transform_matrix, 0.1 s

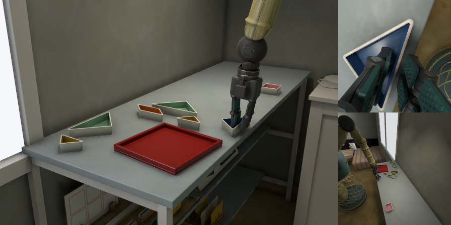R 580 -285 33, 8 0 -100, -100 4 -8, 20. Base. Camera 266 721 436, 47 -82 -34, -87 -50 0
matrix: -0.043 -0.996 0.076 0.580 -0.999 0.043 -0.005 -0.285 0.001 -0.076 -0.997 0.033; gripper: 0.020
base: 0.000 0.000 0.000

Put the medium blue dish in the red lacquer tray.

matrix: -0.044 -0.996 0.076 0.581 -0.999 0.043 -0.005 -0.286 0.001 -0.076 -0.997 0.033; gripper: 0.000
